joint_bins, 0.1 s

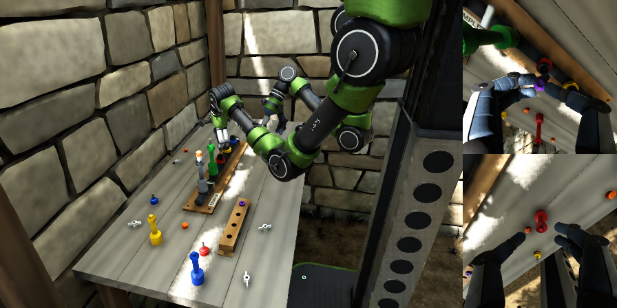R joints 30 -15 140 42 -110 121, 339 -289 933, 0 0 -100, -65 -76 0, 46, tips 0 -32 145, 12 31 146, -12 31 146. L joints -38 25 91 11 -80 163, 524 -145 923, -3 4 -100, 56 -83 -5, 10, tips 0 15 129, 12 -13 131, -12 -12 131. Torso joints 621. Base. Camera 176 835 1476, 26 -83 -50, -96 -27 -5

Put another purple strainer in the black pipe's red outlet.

128 128 128 128 128 128 91 128 128 128 128 128 128 128 128 128 128 128 126 128 130 129 14 128 128 128 128 128 128 128 128 128 128 128 128 128
